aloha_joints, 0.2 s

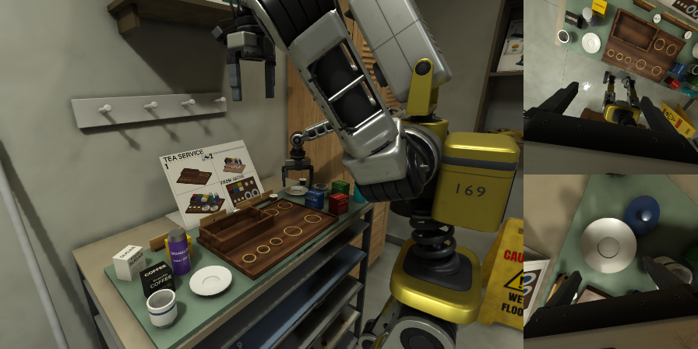R joints 101 42 -125 73 -73 67 -103, 532 -314 76, 0 0 -100, -79 -61 0, 110. L joints 160 32 -123 85 144 -107 43, 357 189 488, 0 0 -100, 0 -100 0, 110. Torso joints 453. Base. Camera -40 684 501, 58 -75 -31, -80 -60 -4
[2.784, 0.563, -2.154, 1.483, 2.507, -1.868, 0.758, 1.00, 1.770, 0.732, -2.179, 1.271, -1.270, 1.167, -1.793, 1.00, 0.453, 0.000, 0.000, 0.000]

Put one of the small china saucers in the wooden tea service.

[2.784, 0.562, -2.154, 1.483, 2.507, -1.867, 0.759, 1.00, 1.776, 0.737, -2.178, 1.246, -1.258, 1.182, -1.728, 1.00, 0.453, 0.000, 0.000, 0.000]
